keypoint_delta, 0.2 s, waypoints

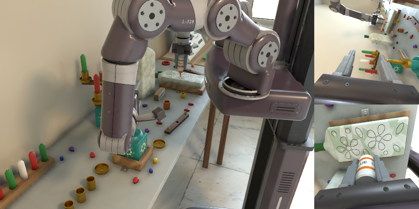R 134 533 1366, 0 100 1, 94 0 -33, 35. L -56 368 722, 13 0 99, 0 100 0, 55. Base. Camera 659, 1 49 87, 100 -2 0

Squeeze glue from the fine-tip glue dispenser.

R502481500508500497493500503 L502500499498500501498500501 B500500500
